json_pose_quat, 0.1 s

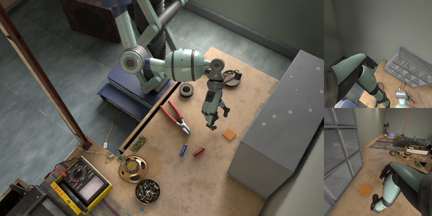R 610 -335 45, 52 -7 -85, -8 -100 3, 34, tips 15 13 110, 15 81 111, 6 43 74, -10 40 66. L 413 3 412, 29 -71 -64, -75 -58 31, 96, tips 15 12 123, 21 -106 124, 4 -106 125, -13 -107 122. Camera 781 -870 1127, -32 37 -87, 81 59 -4
{"right": {"position": [0.610, -0.335, 0.045], "rotation": [0.028, 0.961, -0.035, 0.273], "gripper": 0.034, "thumb": [0.015, 0.013, 0.110], "index": [0.015, 0.081, 0.111], "middle": [0.006, 0.043, 0.074], "ring": [-0.010, 0.040, 0.066]}, "left": {"position": [0.413, 0.003, 0.412], "rotation": [0.304, 0.839, -0.342, 0.294], "gripper": 0.096, "thumb": [0.015, 0.012, 0.123], "index": [0.021, -0.106, 0.124], "middle": [0.004, -0.106, 0.125], "ring": [-0.013, -0.107, 0.122]}}

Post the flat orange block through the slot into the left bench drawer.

{"right": {"position": [0.623, -0.341, 0.036], "rotation": [0.029, 0.953, -0.074, 0.291], "ring": [-0.010, 0.040, 0.067]}, "left": {"position": [0.412, 0.003, 0.411]}}
